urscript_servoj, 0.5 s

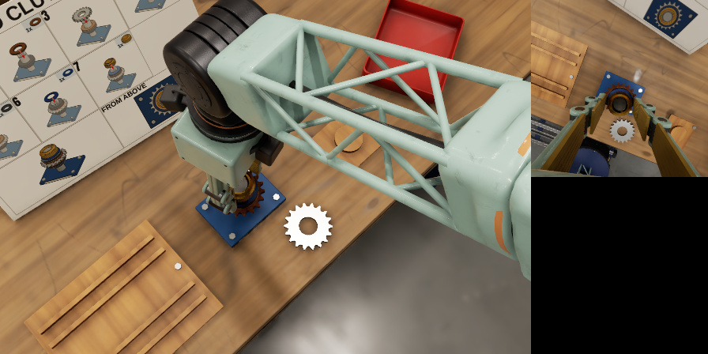R joints -3 52 71 0 57 167, 990 58 119, 0 0 -100, 28 -96 0, 57. Torso joints 167. Camera 753 228 930, 25 -24 -94, -68 -74 1
servoj([-0.0594, 0.9142, 1.2337, 0.0037, 0.9920, 2.9155])
rq_move(172)
set_torso([0.167])

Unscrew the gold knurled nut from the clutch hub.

servoj([-0.0593, 0.9141, 1.2340, 0.0025, 0.9911, 2.9199])
rq_move(198)
